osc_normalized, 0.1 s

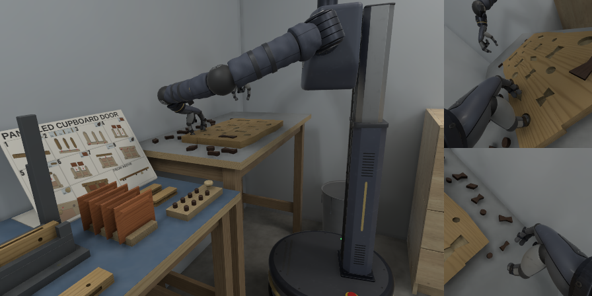R 470 -385 972, 0 0 -100, 100 0 0, 50, tips 15 14 124, 23 80 125, 6 79 125, -10 40 66, -21 39 60. L 571 50 880, -8 -20 -98, 35 91 -22, 50, tips 15 -14 124, 23 -79 125, 6 -79 125, -10 -40 66, -22 -39 60. Base. Camera 92 1173 1133, 30 -91 -27, -95 -30 -5

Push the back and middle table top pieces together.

[0.000, 0.000, 0.000, 0.000, 0.000, 0.000, -0.04, 0.000, 0.000, 0.000, 0.000, 0.000, 0.000, 0.000, 0.000, 0.000, 0.000, 0.000, 0.000, 0.000, 0.000, 0.000, -0.008, -0.007, 0.000, 0.000, 0.000, 0.000, -0.04, 0.000, 0.000, 0.000, 0.000, 0.000, 0.000, 0.000, 0.000, 0.000, 0.000, 0.000, 0.000, 0.000, 0.000, 0.000, 0.000, 0.000, 0.000]
